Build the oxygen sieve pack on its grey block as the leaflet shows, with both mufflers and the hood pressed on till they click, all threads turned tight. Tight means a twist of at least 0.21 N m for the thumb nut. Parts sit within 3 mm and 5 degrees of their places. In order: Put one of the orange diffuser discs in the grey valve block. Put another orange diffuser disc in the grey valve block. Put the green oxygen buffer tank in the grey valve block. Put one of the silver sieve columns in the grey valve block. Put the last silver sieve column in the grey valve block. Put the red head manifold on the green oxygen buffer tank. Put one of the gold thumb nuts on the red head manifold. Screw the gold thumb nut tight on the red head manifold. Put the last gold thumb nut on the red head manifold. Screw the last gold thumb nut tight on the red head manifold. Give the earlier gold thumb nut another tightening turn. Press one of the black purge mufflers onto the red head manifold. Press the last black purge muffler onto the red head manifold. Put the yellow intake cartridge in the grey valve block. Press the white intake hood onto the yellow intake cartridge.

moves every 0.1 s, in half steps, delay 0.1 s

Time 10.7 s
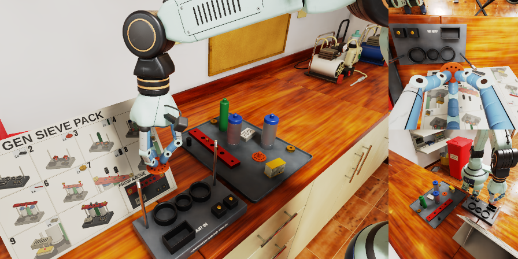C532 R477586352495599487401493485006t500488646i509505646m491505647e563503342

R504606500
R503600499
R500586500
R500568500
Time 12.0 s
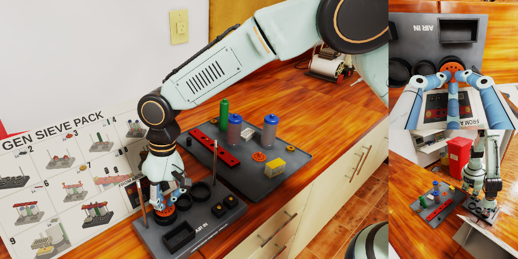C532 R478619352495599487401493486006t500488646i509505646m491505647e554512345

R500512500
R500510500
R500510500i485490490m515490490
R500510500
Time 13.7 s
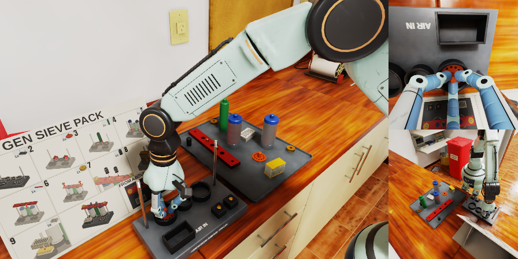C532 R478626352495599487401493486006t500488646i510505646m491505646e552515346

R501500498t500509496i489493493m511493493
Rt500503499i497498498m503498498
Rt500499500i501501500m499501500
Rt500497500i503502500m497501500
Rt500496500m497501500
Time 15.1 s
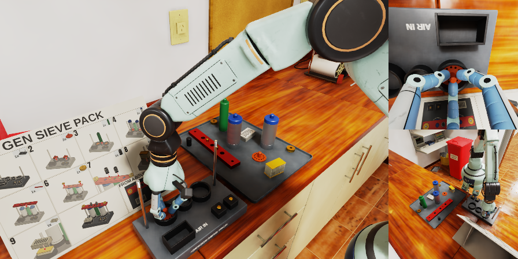C532 R478626352495599487401493486013t500485646i513507647m487507646e552514345

R527452499m495503500
R554448498t500498500m499501500
R586456495502498496500
R609472492504498495500
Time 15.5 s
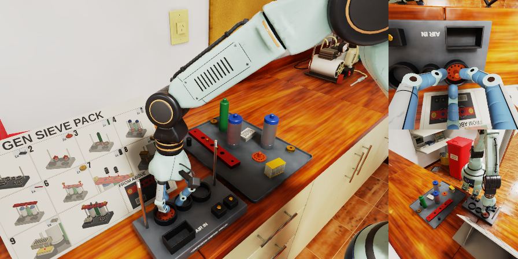C532 R484617352495599487401493486025t500480646i518510647m481511646e559507344

R620484490505498494500
R624490492503496493500
R624496496503496493500
R625498504504498491500
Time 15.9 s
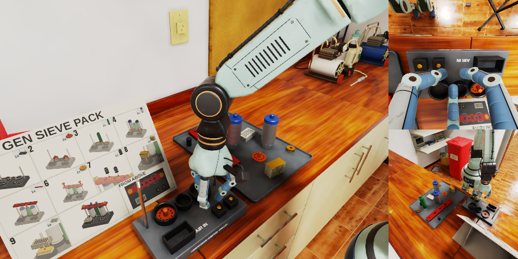C532 R509612350498600490401496483026t500479646i518510647m481511646e577495341

R623500520506498492500
R618500540506496492500
R602500565504496491500
R586498587504498491500
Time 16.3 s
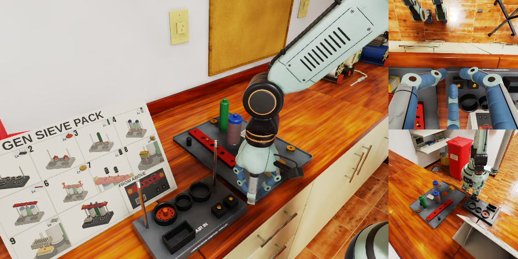C532 R536612355502600494402501481026t500479646i518510647m482511646e593488339

R561498604506498492500
R541500619508496493500
R523502624506498492500
R514502627506498492500
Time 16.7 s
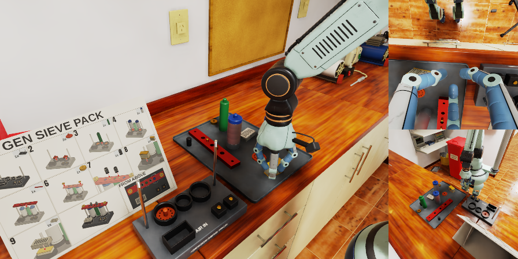C532 R550612377507600497402506479026t500479646i518510647m482511646e597488343

R508506629508496493500
R507512626507496494500
R508522613507498494500
R507530593
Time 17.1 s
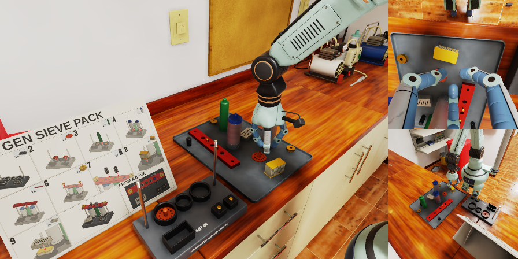C532 R552613404512599500403511477026t500479646i518510647m482511646e590493356

R502538564
R501538538
R502524516
hold
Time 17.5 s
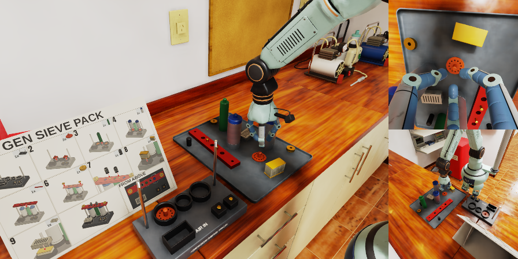C532 R553620418513599502404513477026t500479646i518510647m482511646e586499366

hold
hold
R497514501
R497528503
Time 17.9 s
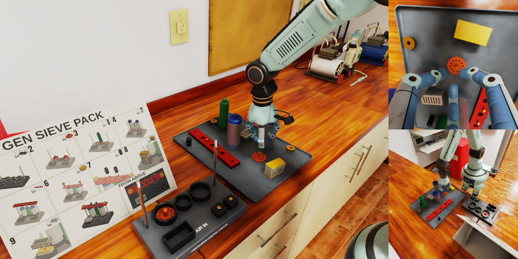C532 R554621419513599503404513477026t500479646i518510647m482511646e585500367

R497542501
R497548501
R498544499
R500532500
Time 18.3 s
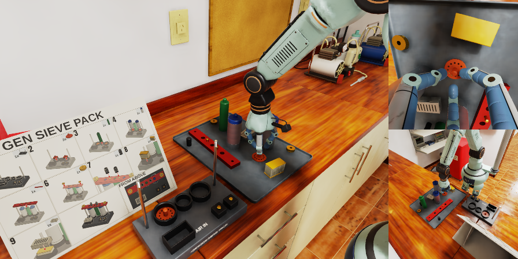C532 R553630419513599503404513477026t500479646i518510647m482511646e582504371

R500516500
hold
hold
Rt500504500i495497500m504498500
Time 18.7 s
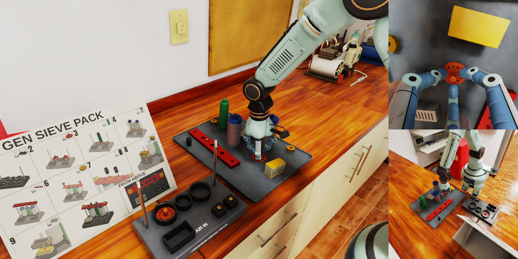C532 R553634419513599503404513477026t500479646i518510647m482511646e580506373

hold
Rt500504500m504498500
Rt500504500i495497500m504497500
Rt500504500i495497500m504497500
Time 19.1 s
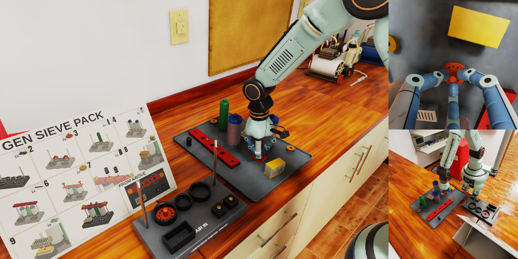C532 R553634419513599503404513477016t500484646i513508647m485509647e580506372

Rt500504500i495497500m504497500
Rt500504500i495497499m505498500
Rt500499500i499500499m505498500
Rt500504498i493496496m506497497
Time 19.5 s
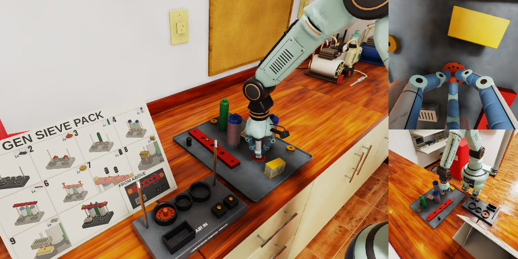C532 R553634419513599503404513477009t500487647i510506648m489506647e580506372

Rt500509495i487492492m511494492
Rt500510495
hold
Rm510494494
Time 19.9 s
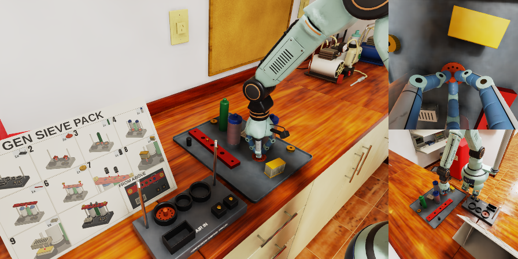C532 R553634419513599503404513477007t500487646i509505647m490506646e580506372

hold
hold
R500484500
R500464496
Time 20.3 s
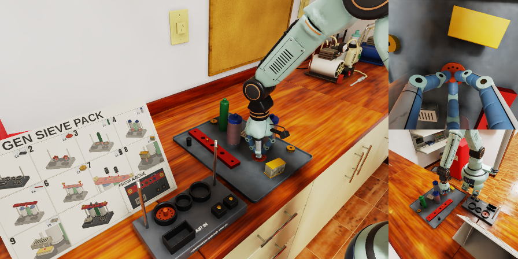C532 R553633419513599503404513477007t500487646i509505647m490505646e580506372

R497442481
R492430464501500498500
R487424437501502498500
R481424415t500511495i486491491m512493493
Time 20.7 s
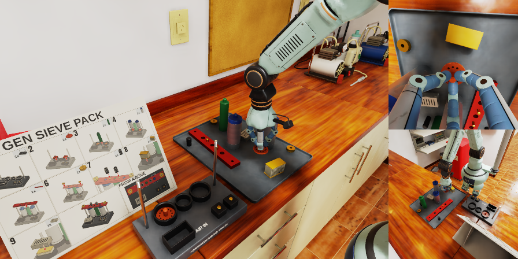C532 R552620413513599504404514477007t500487646i509505647m490505646e585499365

R478428402500502500500t500512494i484490490m514492492
R473432398500504500500i484490489m515491491
R463434400498504499500
R449432407498504499500
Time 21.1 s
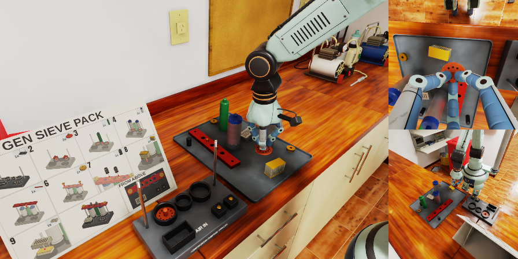C532 R547604392513599505403514480006t500488646i509505646m490505646e592490349

R434430422497504501500
R421428436
R408430452498504499500
R397436465498504499500
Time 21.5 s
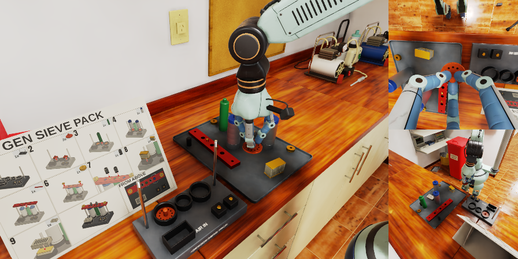C532 R532589376513599504403514482006t500488646i508505646m490505646e595488341

R386448475497504501500
R384468481497504501500
R401520486
R423574490
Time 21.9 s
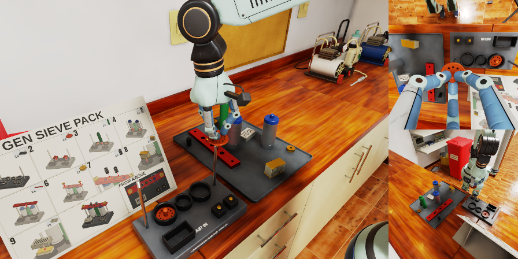C532 R508580370514599503402514485006t500488646i508505646m490505646e582492342

R456608496500502500500
R483622499
R496616500t500512494i485489490
R500602500
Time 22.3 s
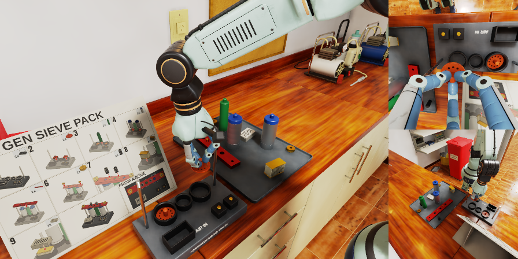C532 R501603369515599503402515486006t500488646i508505646m490505646e568501345

R500580500
R499558502
R502532501
Rt500511495i488491492m512493493
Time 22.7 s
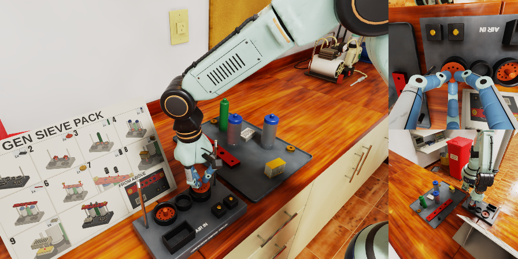C532 R501618369515599503402515486006t500488646i509505646m490505646e561507348

R500500500t500509496i490492494m510495495
hold
Rm510494494
R497504501499500502500
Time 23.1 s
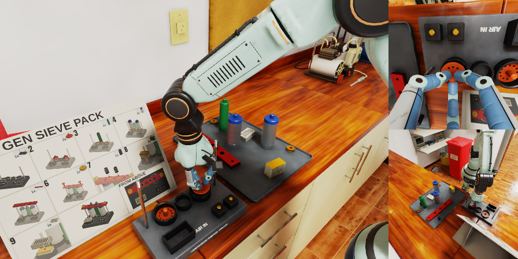C532 R501619369514599503402514486007t500488646i509505647m490505646e561507348

R497506501
R497508501
R497510501
R499510502
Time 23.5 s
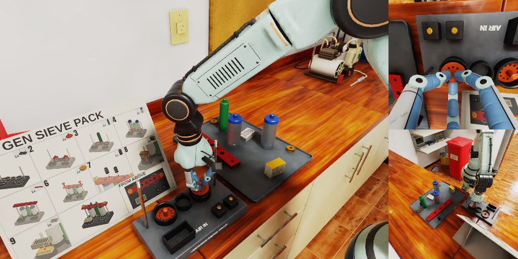C532 R500620369513599502402514486007t500487646i509505647m490505646e560507348

R500510500
R500510500
R500510500
R500510500
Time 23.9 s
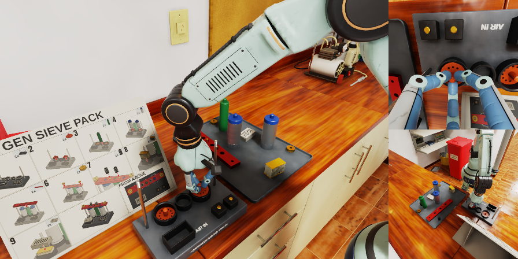C532 R500622369514599502402514486007t500487646i509505647m490505646e559508348

R500510500
R500510500
R500510500
R500510500
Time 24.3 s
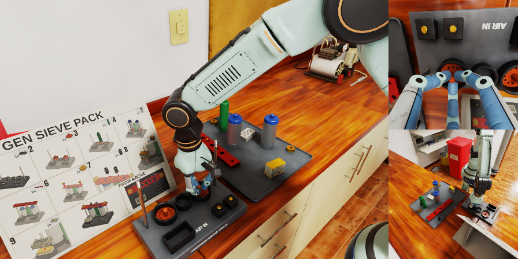C532 R500625369513599502402514486007t500487646i509505647m490505646e558509349

R500510500
R500510500
R500510500t500510495i490492493m511494494
R500500500t500512494i488491492m512494493
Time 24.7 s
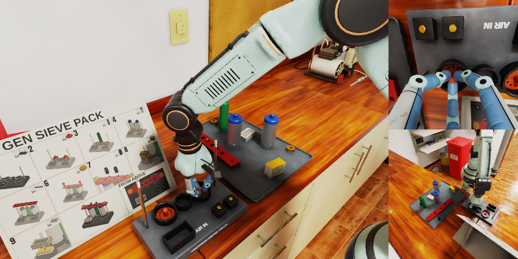C532 R500626369513599502402514486007t500487646i509504647m490505646e557510349

Rt500512493m513493492
hold
hold
hold
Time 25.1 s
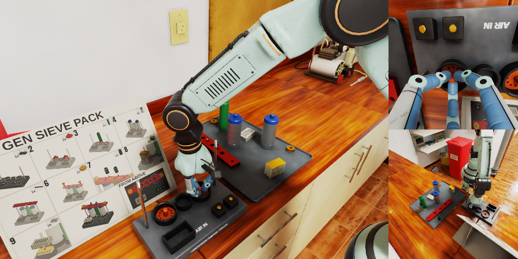C532 R500626369513599502402514486006t500487646i509504646m490505646e558510349

hold
Rt500509496i490493494m510495495
Rt500503498i497497498m503498498
Rt500499500i501501500m499501500
Rt500497500i503502500m497502500
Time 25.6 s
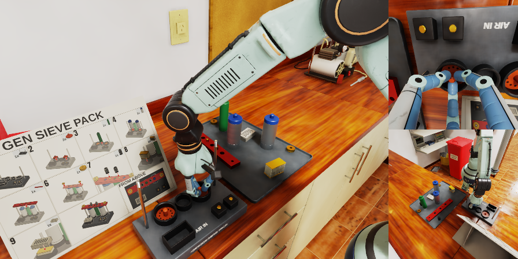C532 R500626369513599502402514486008t500486646i509505647m489505646e558510349

hold
Ri502501500
hold
Rt500501500i502501501
Ri503501501
hold
Rm498501500
R498498499t500495500i510506501m494504500
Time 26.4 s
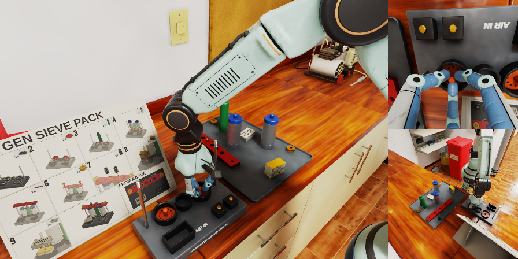C532 R500626369513599502402514486011t500485646i510505646m487506646e558510349

R499482497t500483500i523514500m481512500
R501462498t500483500i526516500m478514500
R500438500t500488500i524515499m487508500
R500418500i505503500m497502501
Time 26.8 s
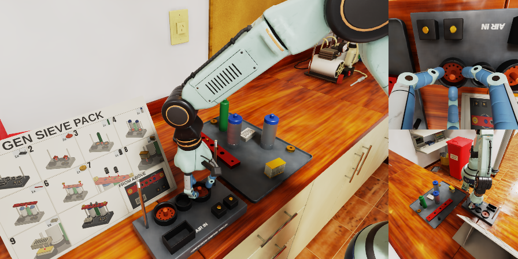C532 R500622369513599502402514486045t500471646i527516646m473515646e559508348

R500396500i496498501
R501382503t500499500i493496501
R504382515
R510394535
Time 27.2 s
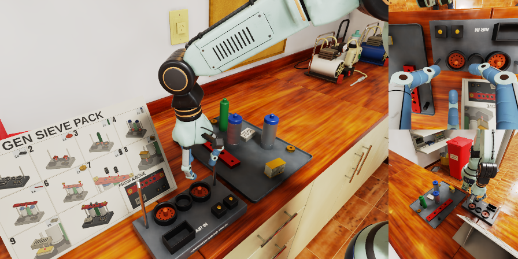C532 R500600370513599503402513486054t500467646i532519646m470518647e568501346

R520428573499502502500
R529464607
R534490625498504504500
R536502626500504504500
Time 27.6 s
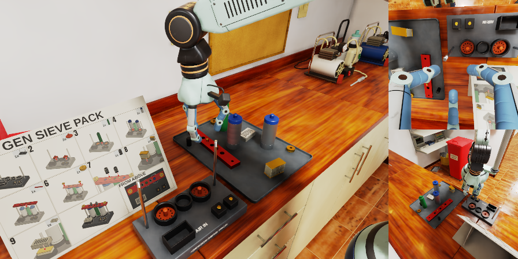C532 R504584384512599502402512486053t500466646i530518646m470517647e574498349

R535508623500502504500
R535508623500502504500
R536508626500504504500
R535508623502504505500
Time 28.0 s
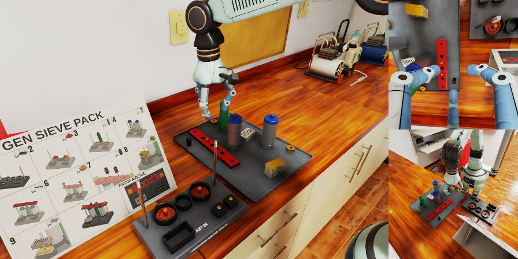C532 R511585411508600500401508488053t500466646i530517646m470517647e574502361

R535508623502504505500
R535508623502504505500
R535512623502504505500
R534516620502504505500
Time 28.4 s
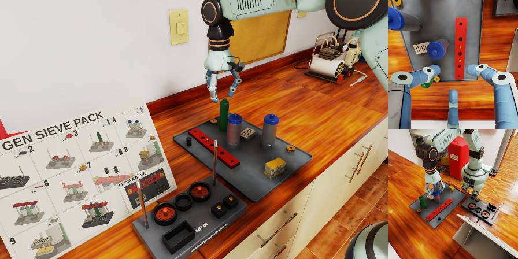C532 R518586439504600500400504491053t500466646i530517646m470517647e574511375

R529528607500502504500
R523538585
R515544555
R506542525504502502500
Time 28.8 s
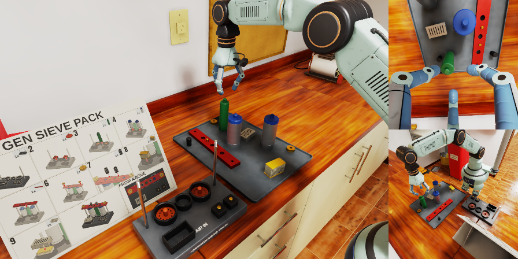C532 R525592462501600499400501493053t500466646i530517646m470517647e574527391

R501526507
R502508501
R500502500500500500500
R500500500
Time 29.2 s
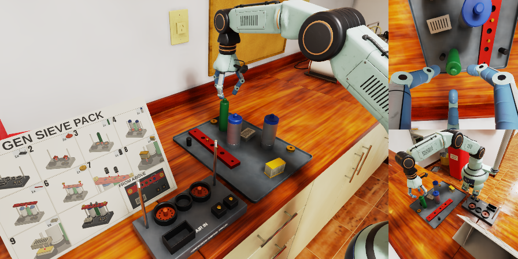C532 R525598465500600500400500494053t500466646i530517646m470517647e574530393

hold
R500502500
R498514499
R498526499
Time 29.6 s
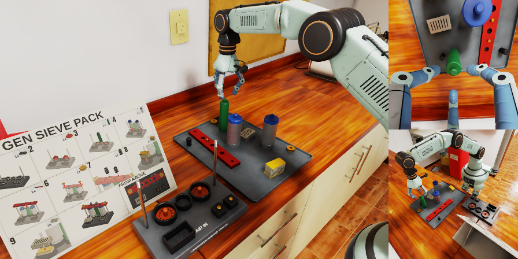C532 R525598465500600500400500494053t500466646i530517646m470517647e574530393

R498540499
R498548499
R498544499
R500532500
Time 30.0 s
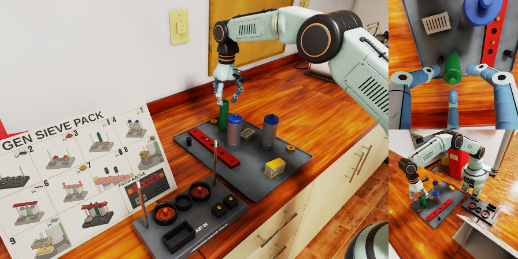C532 R525607465500600500400500494053t500466646i530517646m470517647e573531393

R500516500
hold
hold
Rt500504500i496498500m505497500
hold
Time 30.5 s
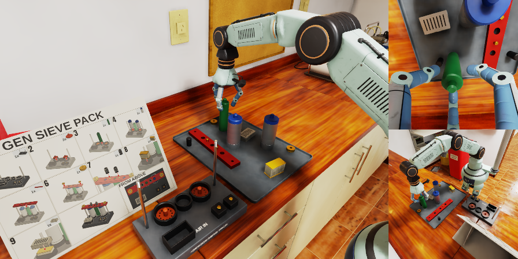C532 R525610465500600500400500494052t500466646i530517646m470517647e573532394

Rt500504500i496498500m505497500
Rt500504500i496498500m505497500
Rt500504500i496498500m505497500
Rt500504500i496497500m505497500
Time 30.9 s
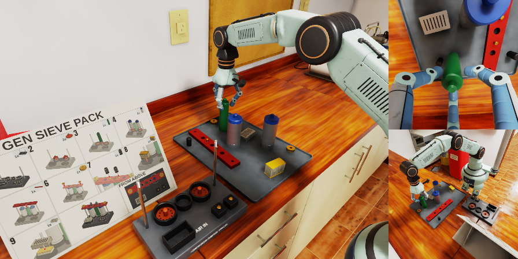C532 R525610465500600500400500494040t500472646i525515646m476514647e573532394

Rt500504500i496497500m505497500
Rt500502500i496497500m502499500
Rt500499500i496498500m500500499
Rt500501500i499500500m503498499
Rt500508497i492496496m511493495
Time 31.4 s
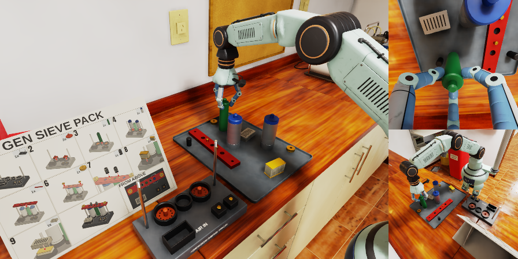C532 R525610465500600500400500494034t500473647i520512647m479512647e573532394

Rt500514495i486492493m518490492
Ri486492493m517490492
hold
Ri486492493
Rm515490492
hold
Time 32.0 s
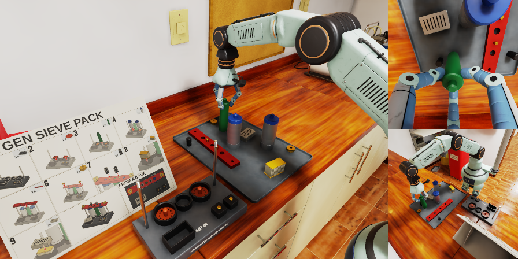C532 R525610465500600500400500494030t500475646i520511646m481511647e573532394

R500498500
R500482500
R500462500
R500440500
R499420497t500513495i485492493m516489492
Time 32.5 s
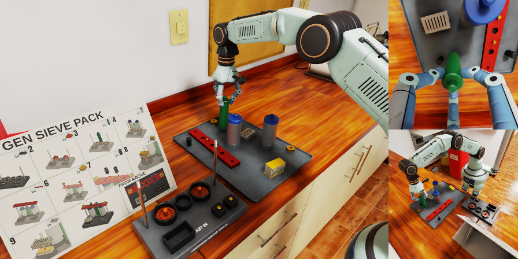C532 R525606465500600500400500494030t500475646i520511646m481511647e573531393

R495404482t500515493i483491491m518488490
R487398461t500517493i481489490m520487489
R475414429t500518492i480489489m521486488
R464440403
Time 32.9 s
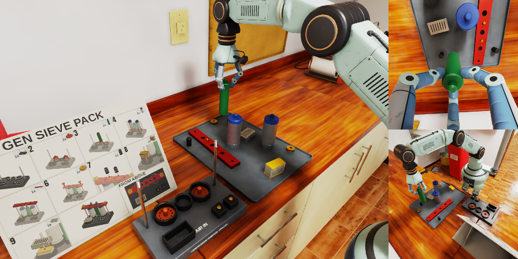C532 R524586461500600500400500494030t500476646i519511646m481511647e574526390

R460470388
R458492383
R458504383
R458508383
